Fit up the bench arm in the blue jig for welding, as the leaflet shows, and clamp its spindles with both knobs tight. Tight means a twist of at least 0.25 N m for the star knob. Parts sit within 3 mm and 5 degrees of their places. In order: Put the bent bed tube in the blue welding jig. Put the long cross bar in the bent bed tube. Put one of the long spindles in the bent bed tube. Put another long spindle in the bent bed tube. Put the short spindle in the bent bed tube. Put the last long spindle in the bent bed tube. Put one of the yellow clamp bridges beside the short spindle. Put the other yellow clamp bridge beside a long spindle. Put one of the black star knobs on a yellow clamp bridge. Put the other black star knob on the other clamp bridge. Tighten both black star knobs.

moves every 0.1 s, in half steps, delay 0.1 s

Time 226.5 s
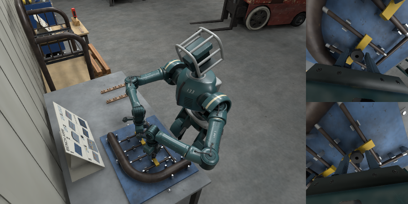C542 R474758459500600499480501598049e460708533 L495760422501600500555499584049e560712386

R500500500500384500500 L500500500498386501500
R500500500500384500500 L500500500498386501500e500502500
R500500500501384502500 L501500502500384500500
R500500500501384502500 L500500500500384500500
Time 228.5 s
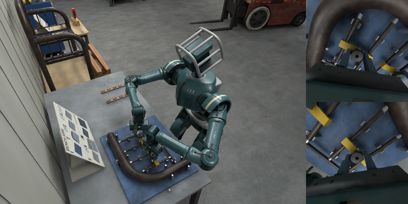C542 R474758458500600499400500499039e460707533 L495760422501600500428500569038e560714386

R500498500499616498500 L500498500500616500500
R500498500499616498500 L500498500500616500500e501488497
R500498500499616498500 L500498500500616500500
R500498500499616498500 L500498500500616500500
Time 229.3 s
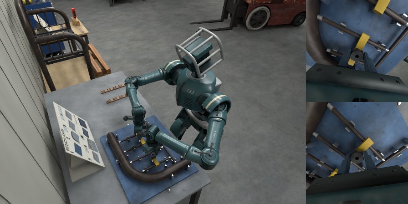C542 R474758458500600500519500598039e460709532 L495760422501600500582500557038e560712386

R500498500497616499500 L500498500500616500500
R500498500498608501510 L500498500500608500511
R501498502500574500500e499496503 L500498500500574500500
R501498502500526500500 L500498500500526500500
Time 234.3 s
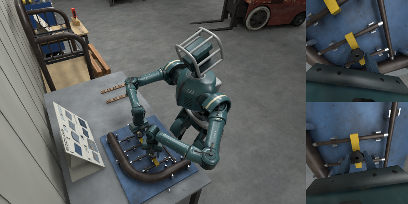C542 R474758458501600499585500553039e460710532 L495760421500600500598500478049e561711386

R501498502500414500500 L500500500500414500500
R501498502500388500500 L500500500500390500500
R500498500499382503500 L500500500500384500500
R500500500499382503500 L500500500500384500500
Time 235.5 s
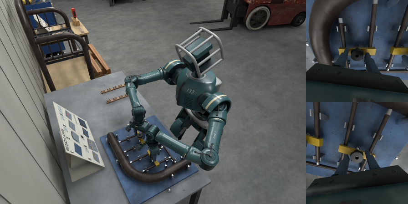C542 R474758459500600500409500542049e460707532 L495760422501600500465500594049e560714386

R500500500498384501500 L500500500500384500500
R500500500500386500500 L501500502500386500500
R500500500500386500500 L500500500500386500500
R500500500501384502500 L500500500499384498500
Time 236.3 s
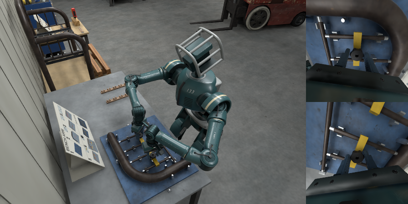C542 R474758459500600499454499411042e460705533 L495760422501600500405501470044e560716387

R501500502500576500500 L500500500500576500500
R501500502500598500500 L500500500500598500500
R501500502499602498500 L500500500500602500500
R501500502499604498500 L500500500500602500500e501488497
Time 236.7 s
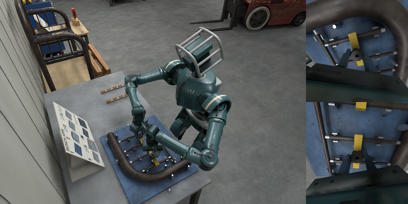C542 R474758458500600499424499434038e460706533 L495760422501600500400501508039e560716387

R501500502499604498500 L500500500500600500500
R501500502501604497500 L500500500500600500500
R501500502501604497500 L500500500500602500500
R501500502501604497500 L500500500500602500500
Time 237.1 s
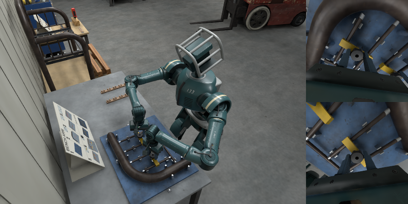C542 R474758458500600499400500492038e460706533 L495760422501600500424501565039e560714386

R501500502499602498500 L500500500500602500500
R501500502499602498500 L500500500500602500500
R501500502498604496500 L500500500502602499500
R501498502498604496500 L500500500502600499500
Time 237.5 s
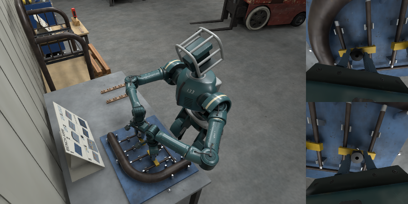C542 R474758458499600499421500561038e460707532 L495760422501600500488500599039e560713386

R501498502499604498500 L500500500500602500500
R501498502499604498500 L500500500500602500500
R501498502499596498500 L500500500502596499500
R501498502497564499500 L500500500502562499500
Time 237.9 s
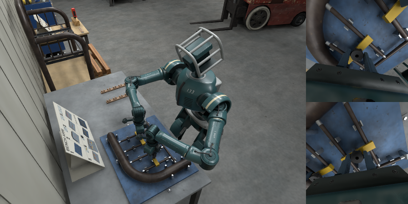C542 R474758458500600500482500598038e460708532 L495760422501600500557500582039e560712386

L500500500500526500500
hold
hold
L500500500498536501500
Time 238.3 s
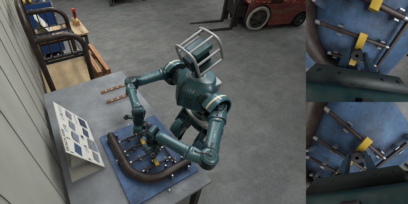C542 R474758458500600500517500599038e460709532 L495760422501600500582499557038e560712386

L500500500500572500500
L500500500500588500500e503488497
L500498500500584500500
L500498500500556500500
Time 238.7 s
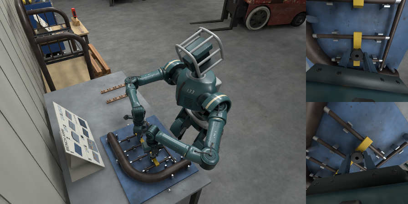C542 R474758458500600500517500599038e460709532 L495760422501600500598499522038e560711386

hold
hold
hold
hold
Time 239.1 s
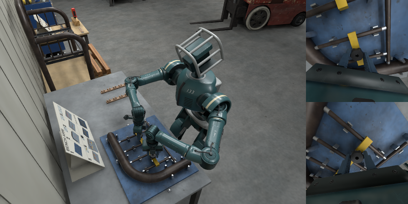C542 R474758458500600500517500598038e460709532 L495760421501600500600499499039e560710386

hold
L500498504
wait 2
R500498500500504500522 L500498504500504500522
hold
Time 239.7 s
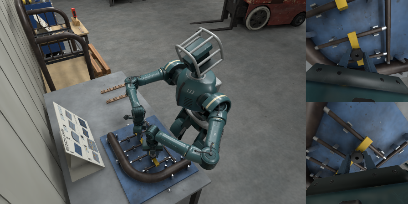C542 R474758458500600500518500598039e460709533 L495760421501600500600499499039e560710386

hold
hold
hold
hold
R499486503496500500500 L501484497500500504500
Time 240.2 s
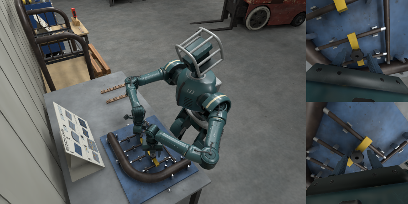C542 R474758458500600500519500598060e460709532 L495759422501600500600499497061e560710386

R497460503488500503500 L501458493500500511500
R494434511481500506500 L507434486500500520500
R488420523476500506500 L514422478501500526500
R486418537472500506500 L524420465500500530500
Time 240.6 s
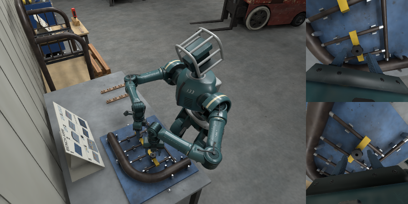C542 R473750460498600492519508598060e458706537 L496752421493600500600507497061e564708384

R483422549466500508500 L533422455499500533500
R482432554466500508500 L536432453499500533500
R485444550472500506500e498486593 L534442459500500529500
R488458538480500504500e501490572 L525458467501500522500
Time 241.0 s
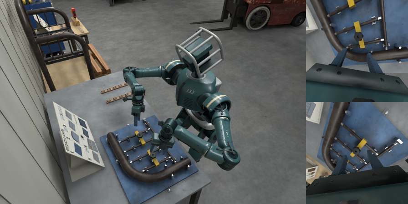C542 R470736468493596472518529594060e455702556 L501738413473596500596527497061e583704380

R492470526486500504500 L518470477500500515500
R494482516492500501500 L511482486500500509500
hold
hold
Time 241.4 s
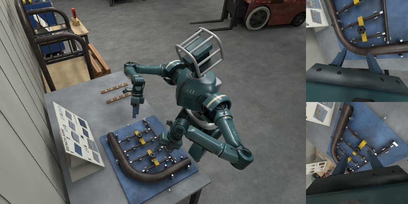C542 R468727475490590459517543589060e456701567 L506729407459591500591541497061e595702381

hold
hold
hold
L499502498
hold
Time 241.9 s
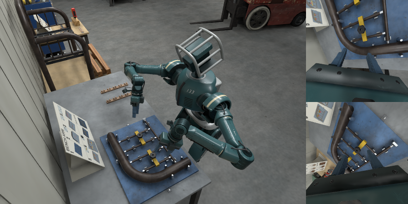C542 R468727475490590459517543589060e456701567 L506729407459591500591541497061e595702381

L499502498
hold
hold
hold
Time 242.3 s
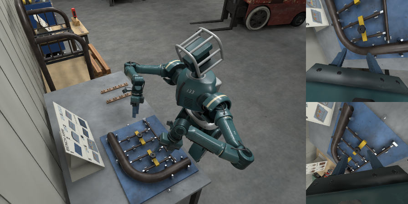C542 R468727475490590459517543589060e456701567 L506729407459591500591541497061e595702381

hold
hold
hold
hold
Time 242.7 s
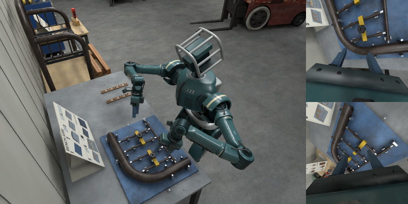C542 R468727475490590459517543589060e456701567 L506729407459591500591541497061e595702381

done
